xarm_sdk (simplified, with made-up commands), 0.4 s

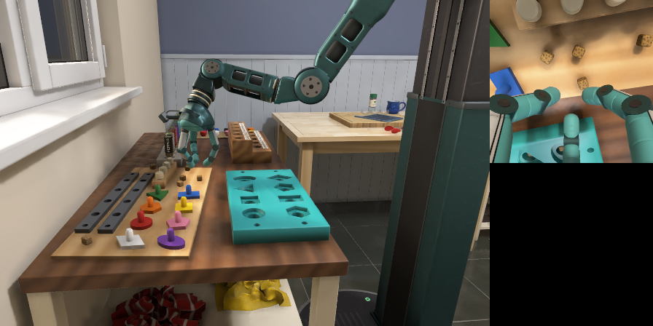R 551 -69 874, 0 0 -100, -71 -70 0, 29, tips 0 -23 152, 20 11 152, -20 12 152. Base. Camera 517 827 1154, -10 -95 -31, -99 11 1
arm.set_servo_cartesian([550.8, -68.5, 873.7, 179.9, 0.1, -45.3])
arm.set_gripper_position(169)
arm.move_thumb(0.0, -23.3, 152.3)
arm.move_index(19.6, 11.3, 152.0)
arm.move_middle(-20.1, 11.6, 152.3)
base.move(0.0, 0.0, 0.0)

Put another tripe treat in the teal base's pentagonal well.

arm.set_servo_cartesian([599.5, -83.5, 862.7, 180.2, -0.1, -39.7])
arm.set_gripper_position(172)
arm.move_thumb(0.0, -22.7, 151.7)
arm.move_index(19.8, 11.5, 152.0)
arm.move_middle(-20.5, 11.3, 152.3)
base.move(0.1, 0.0, 0.0)
